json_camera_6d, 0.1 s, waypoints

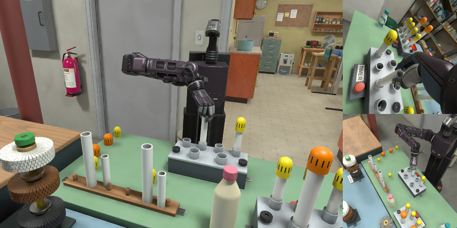R 136 17 911, -2 93 35, 55 31 -78, 18, tips 13 23 104, 20 54 105, 4 54 105, -9 36 47, -18 35 43. Base. Camera 1451, 3 -93 -37
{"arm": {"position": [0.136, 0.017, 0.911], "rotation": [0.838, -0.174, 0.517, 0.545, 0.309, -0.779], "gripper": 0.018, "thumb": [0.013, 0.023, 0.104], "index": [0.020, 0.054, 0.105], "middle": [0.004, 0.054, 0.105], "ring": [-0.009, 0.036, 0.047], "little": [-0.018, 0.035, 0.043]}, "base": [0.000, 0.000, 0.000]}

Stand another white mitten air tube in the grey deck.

{"arm": {"position": [0.136, 0.023, 0.914], "rotation": [0.838, -0.174, 0.517, 0.545, 0.309, -0.779], "gripper": 0.004, "thumb": [0.014, 0.044, 0.097], "index": [0.018, 0.044, 0.102], "middle": [0.005, 0.044, 0.101], "ring": [-0.008, 0.035, 0.048], "little": [-0.018, 0.034, 0.043]}, "base": [0.000, 0.000, 0.000]}
